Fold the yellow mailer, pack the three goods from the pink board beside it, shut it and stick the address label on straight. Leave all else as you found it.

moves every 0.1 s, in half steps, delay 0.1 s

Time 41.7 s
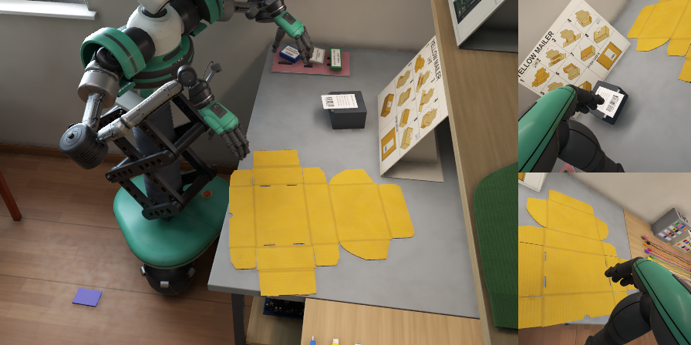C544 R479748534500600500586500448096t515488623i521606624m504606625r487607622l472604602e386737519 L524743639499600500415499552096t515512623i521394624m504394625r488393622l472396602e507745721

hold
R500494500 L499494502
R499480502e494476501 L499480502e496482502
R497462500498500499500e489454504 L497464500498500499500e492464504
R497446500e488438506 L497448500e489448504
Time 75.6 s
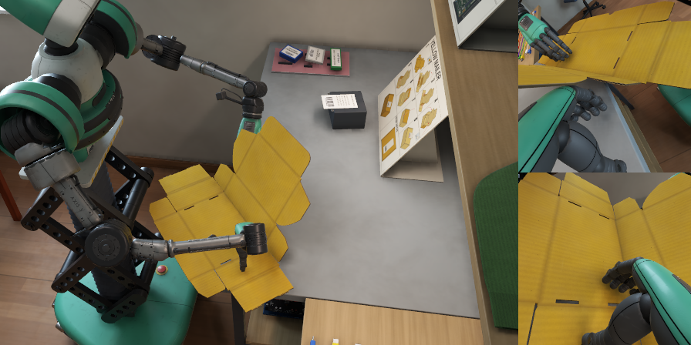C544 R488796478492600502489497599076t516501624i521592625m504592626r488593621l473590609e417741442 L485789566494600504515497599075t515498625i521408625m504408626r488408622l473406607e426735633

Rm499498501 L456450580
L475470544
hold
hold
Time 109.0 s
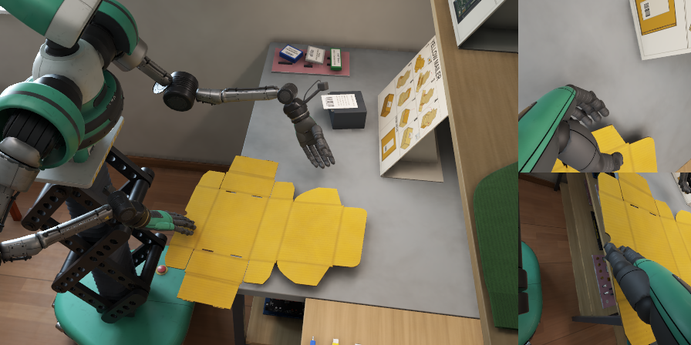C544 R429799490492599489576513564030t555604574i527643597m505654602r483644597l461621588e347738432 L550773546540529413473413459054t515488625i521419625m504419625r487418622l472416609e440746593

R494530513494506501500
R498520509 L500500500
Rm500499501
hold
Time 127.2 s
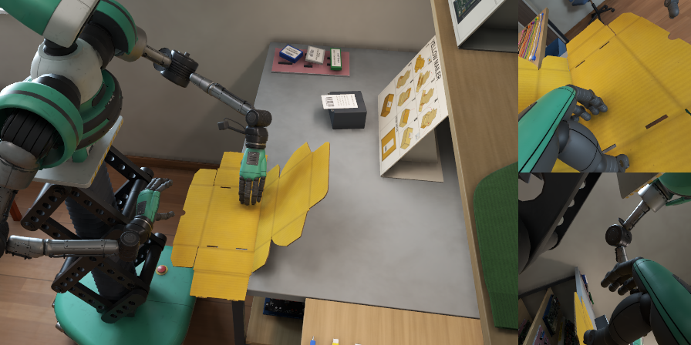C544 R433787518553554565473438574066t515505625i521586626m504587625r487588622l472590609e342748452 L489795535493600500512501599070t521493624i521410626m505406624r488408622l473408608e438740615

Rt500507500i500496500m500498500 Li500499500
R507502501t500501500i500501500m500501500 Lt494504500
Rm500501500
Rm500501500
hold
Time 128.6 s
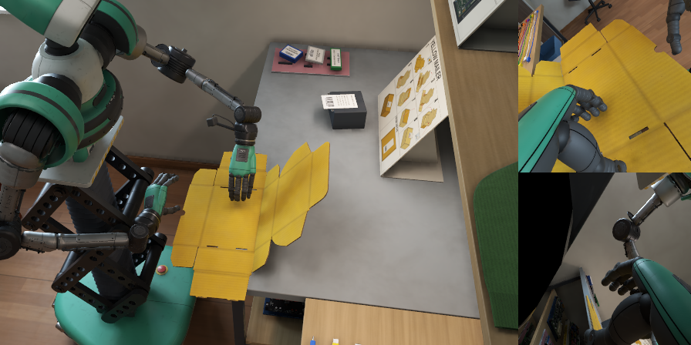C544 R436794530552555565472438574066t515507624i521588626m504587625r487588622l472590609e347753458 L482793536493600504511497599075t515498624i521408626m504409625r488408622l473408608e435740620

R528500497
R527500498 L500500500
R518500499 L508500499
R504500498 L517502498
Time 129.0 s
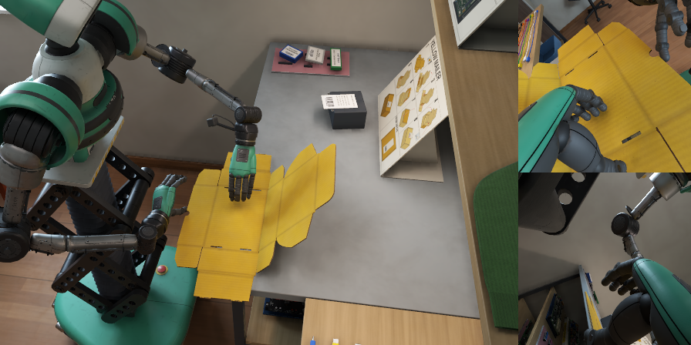C544 R442794529552555565472438574066t516507625i521588626m504587625r487588622l472590609e351755458 L482793536493600504511497599075t515498624i521408626m504409625r488408622l473408608e435740620

R488502490 L520502498
R475506483 L520504498
R468508479 L511510499
R469508481 L504516501
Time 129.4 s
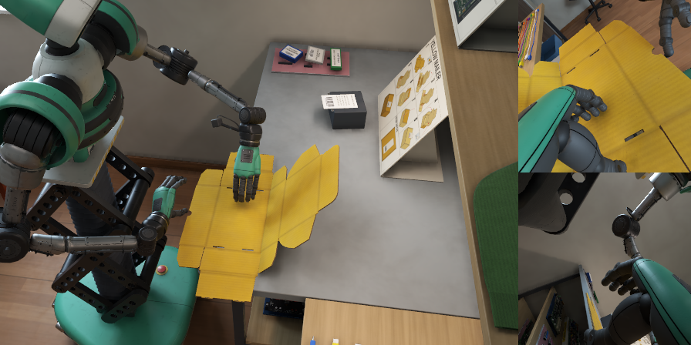C544 R441794527552555565472438574066t515507625i521588626m504587625r487588622l472590609e350754457 L485793536493600504511497599075t515498624i521408626m504409625r488408622l473408608e437740618

R480506487 L500522500
L500520500
L499520502m499498501
hold
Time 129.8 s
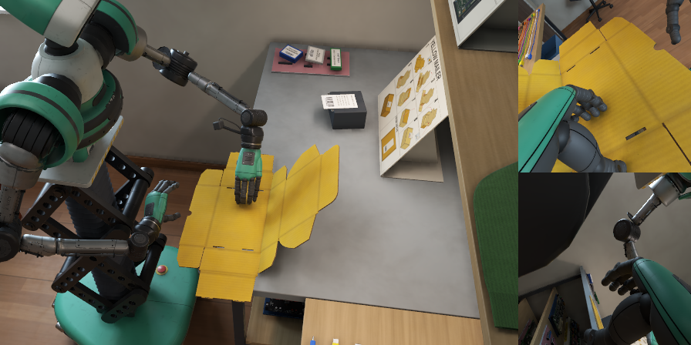C544 R436795524552555565472438574066t515507625i521588626m504587625r487588622l472590609e347752456 L486795535494600502511498599074t515498624i521408626m505410624r488408622l473408608e437741617

L499518504m498496502
Lm498496503
Lm498495503
Lm498495503
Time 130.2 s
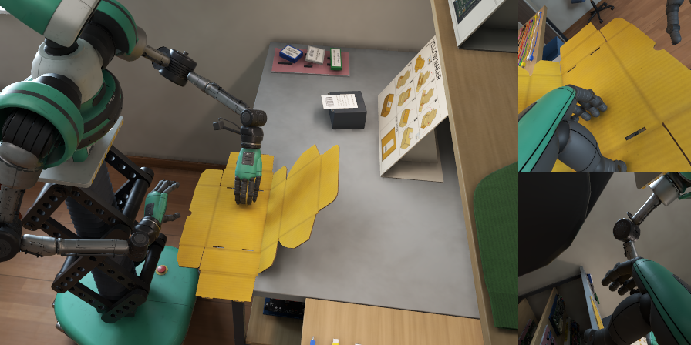C544 R436795525552555565472439574066t515507625i521588626m504587625r487588622l472590609e347752456 L486795535494600501512500599074t515498624i521408626m505411624r488408622l473408608e436741617

Lm498494503
R501500498
Lm498493503
Lm497492503
hold
L500520503509498502500m497491502
hold
R508508499500502500500 L500522503506498502500m497490502
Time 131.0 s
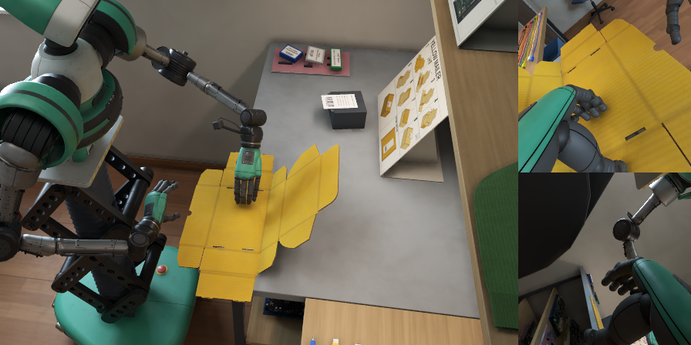C544 R436795524552555565472439574066t515507625i521588626m504587625r487588622l472590609e347752456 L486795535494600501511500599074t515498624i521408626m504410625r488408622l473408608e436741617

R517526501 L502524504503500503500
R534534502500502500500 L502524504503500503500
R557524499 Lm498489502
R564506497 L502522501507498503500
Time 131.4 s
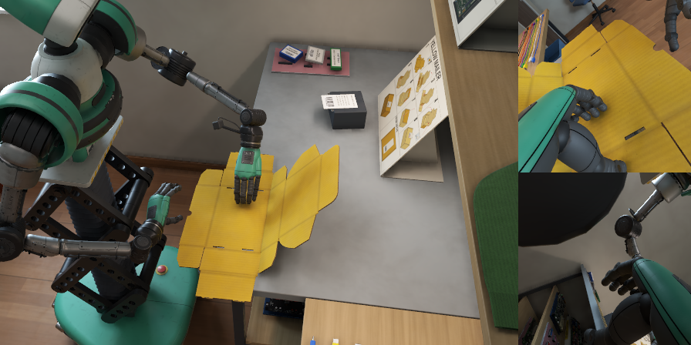C544 R439799525553554565473439574066t515507625i521588626m504587625r487588622l472590609e350754458 L486795535494600499512502599074t515498624i521408626m504410625r488408622l473408608e436741617

R551494497 Lm498489502
R530478501497502500500 Lm497488502
R517452501496504502500
R514434501493504502500
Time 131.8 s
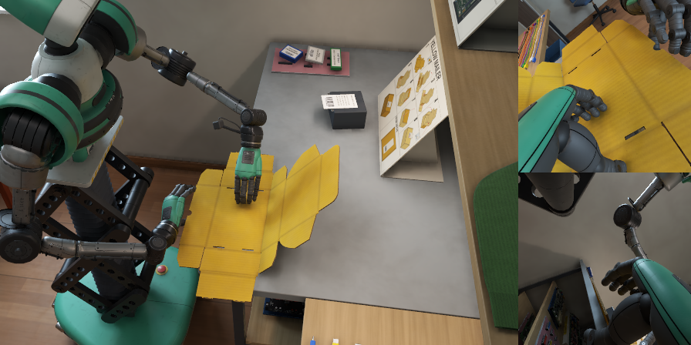C544 R448799525553555564473439574066t516506625i521588626m504587625r487588622l472590609e357757458 L486795535494600499511502599074t515498624i521408626m504410625r488408622l473408608e436741617

R520432501493504502500t498501500 Lm498488502
R529438503492504504500t497502500 Lm499489501
R537448502489504504500t496503500
R548458500489506504500t495503500
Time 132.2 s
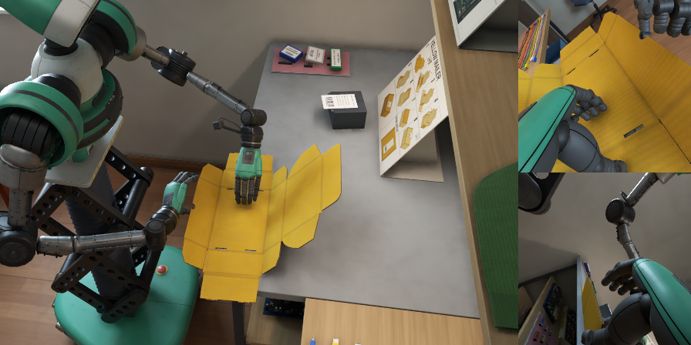C544 R452787525554559560477442578068t518504624i521588626m504587625r487588622l472590609e356756455 L486795535494600499511502599075t515498624i521408626m503408625r488408622l473408608e436741617

R558468498490506502500
R565480496490506502500t493503500 Lm500491502
R568492495488506503500t492503500 Lm501491502
R568508495488506503500t491503500 Lm502492502
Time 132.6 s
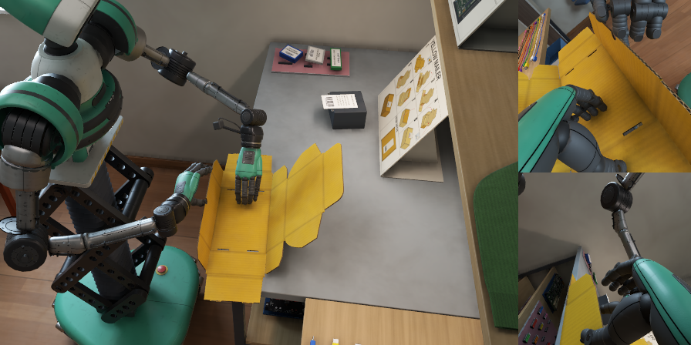C544 R461780524555564553482447583067t520505625i521588626m504587625r487588622l472590609e364757452 L486795535494600499511502599076t515498624i521408626m502406625r488408622l473408608e436741617

R569520494489506504500t490503499
R555522495493504502500t489502499 Lm502494502
R532514498 Lm503494502
R487500494501498498500t494497499 Lm503495502
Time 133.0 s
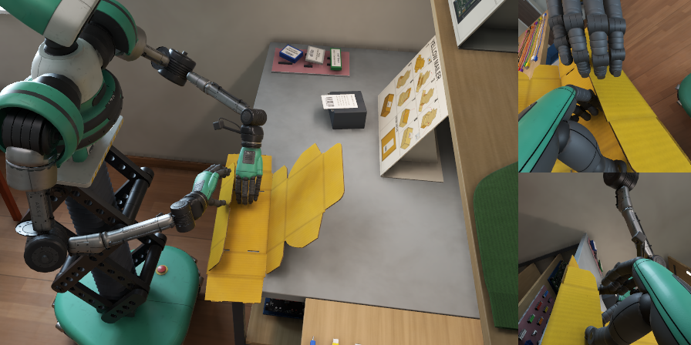C544 R473782523555569546487452587062t514511624i521588626m504587625r487588622l472590609e375759453 L487795535495600498510502599076t515498624i521408626m503405625r488408622l473408608e436741617

R434484486507494495500
R405478478503502503500t499495500 Lm502496502
R409476476489522520500t501495500e403466468 Lt499500500m502496502
R435476469480542538500t503496501e416470484
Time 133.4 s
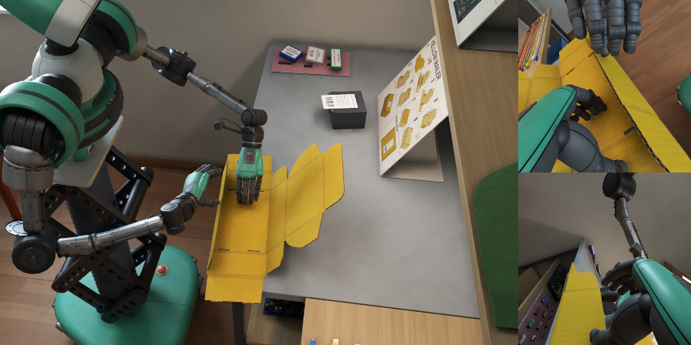C544 R464779521555568548486451586064t509509624i521588626m504587625r487588622l472590609e365756450 L487795535494600498510502599076t516498624i521408626m504406625r488408622l473408608e436741617

R462480462481556549500t505499501e431484516 Lm502497502
R485488445493562551500e442494540
R501494429509564546500t503501500 Lm502497502
R510500414523564542500 Lm502498502
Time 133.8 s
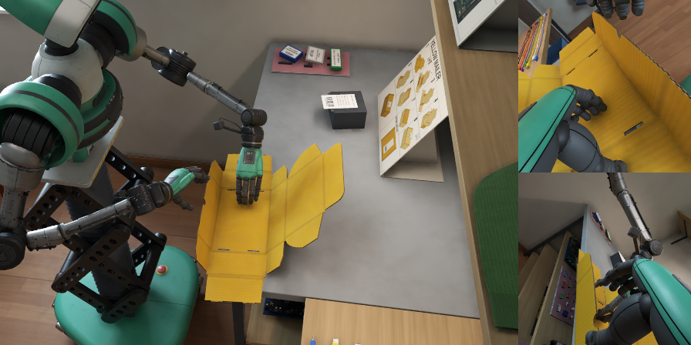C544 R454776512544587522530462588067t513506625i521588626m504587625r487588622l472590609e350752452 L487795535495600498510502599076t515498624i521408626m504406625r488408622l473408608e436741617

R515506404530566539500
R515512402533568539500e474502558
R514518403531568538500e481502549 Lm502499502
R512528412532568536500e487500528
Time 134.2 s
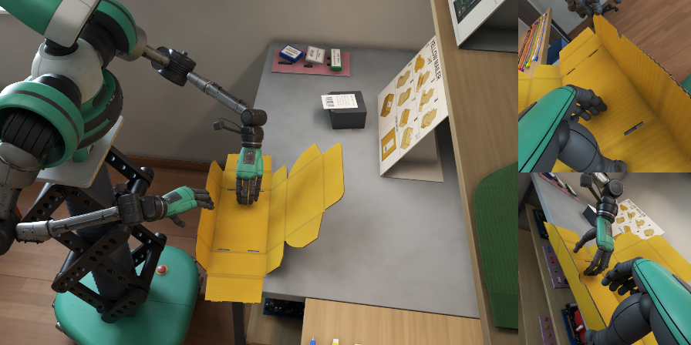C544 R455777494529593523574463556066t514506624i521588626m504587625r487588622l472590609e343751461 L487795535495600498510502599076t515498624i521408626m504407625r488408622l473408608e436741617

R513538420533566532500e488494506
R514556429540568524500e482490503
R513572436546570514500e478486505 Lm503500501
R509568451537558504500e479488507
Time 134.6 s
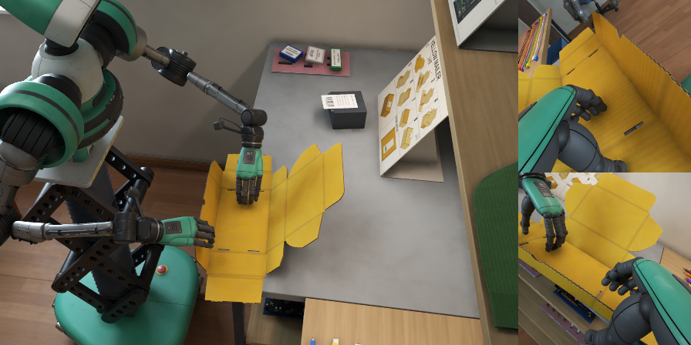C544 R457784478522591534596474507066t514506624i521588626m504587625r487588622l472590609e340751464 L487795535495600498510502599076t515498624i521408626m504407625r488408622l473408608e436741617

R503540474520530501500e489494504
Re496498502 Lm502500502
hold
Lm502501502
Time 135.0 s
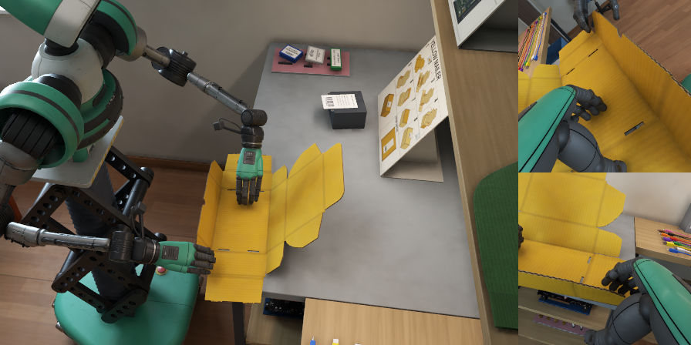C544 R458792472531585543595477478066t514506624i521588626m504587625r487588622l472590609e338749465 L487795535495600499510502599076t515498624i521408626m504407625r488408622l473408608e436741617

hold
hold
R530496488504492508500 L492526507505502504500
R559492478507484516500 L492528507m502502502
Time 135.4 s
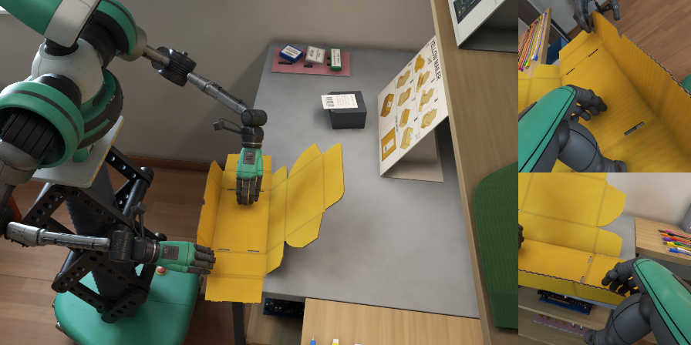C544 R458792472530585543595477478066t514506624i521588626m504587625r487588622l472590609e338749465 L487795535495600499510502599076t515499624i521408626m504407625r488408622l473408608e436741617

R576484479506486512500 L492530507m502502502
R574482490502494507500 Lt501499500
R571476508500498503500 Lt501498500
R566474520500498503500
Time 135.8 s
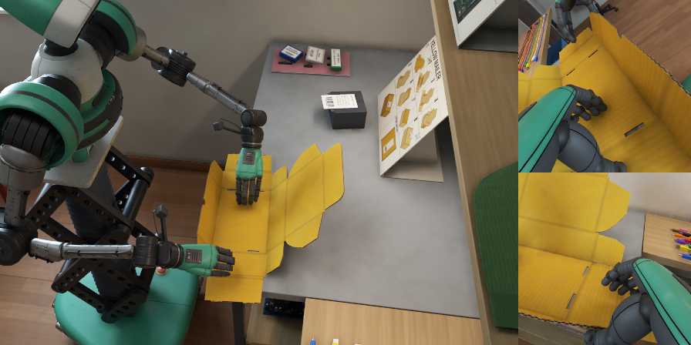C544 R472789469520585548598485485067t515506624i521588626m504587625r487588622l472590609e353755456 L487795535495600498510502599077t515500624i521408626m505408625r488408622l473408608e436741617

R557480538501496506500t501501500 Lm501502502
R544486553500496510500
R530492565500496510500t503503500 Lt501497501m500502502
R516498572501496508500
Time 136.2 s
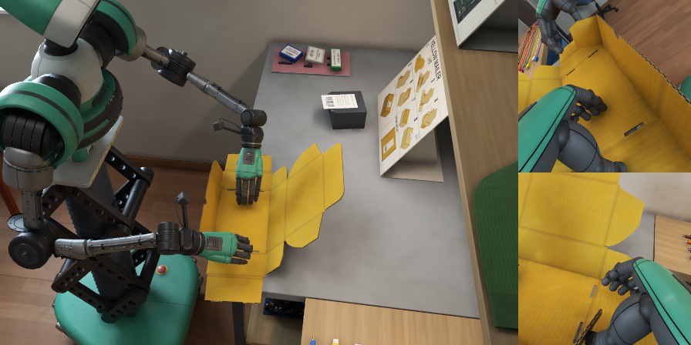C544 R482786477514586549599490488068t513505624i521588626m504587625r487588622l472590609e366758456 L487795535495600498510503599077t515500624i521408626m505408625r488408622l473408608e436741617

R492510571t504503501 Lm500502502
R479516555500498503500
R498510493500496510500 Lt502496501
R533496427499492517500t502499500
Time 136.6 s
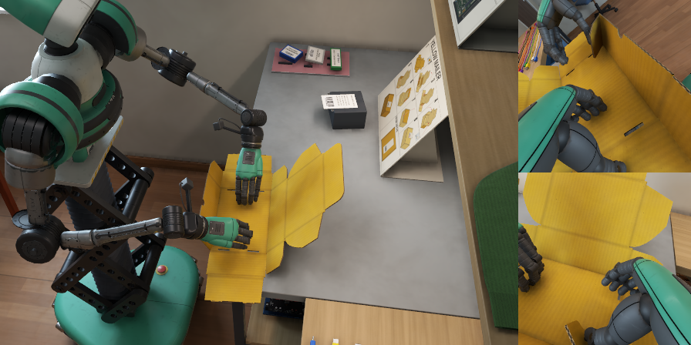C544 R480787489510586550599493491064t516509625i521588626m504587625r487588622l472590609e368760461 L487795535495600498511502599076t514499624i521408626m504407625r488408622l473408608e436741617

R553486383495490519500e582486433 L495530506m501503502
R553484376492492517500t499498500 Lm501504502
R563486389487494516500t498499500
R581494406483494515500 Lt502496500
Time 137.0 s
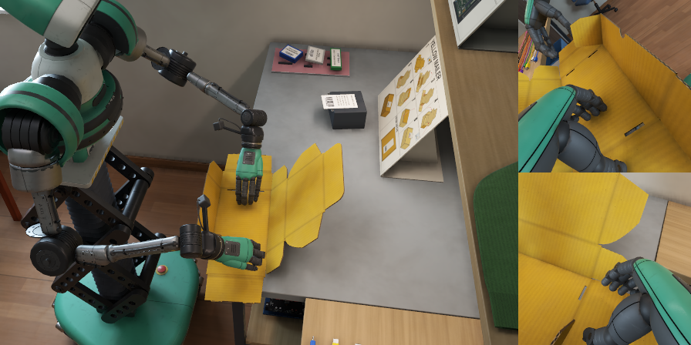C544 R488785467497588547600506497065t517507625i521588626m504587625r487588622l472590609e381758450 L487795535495600498511502599076t515499625i521408626m505408625r488408622l473408608e436741617

R594516437486494514500
R592534469492494514500
R561534510507496508500 Lt503495500
R526522541519498502500
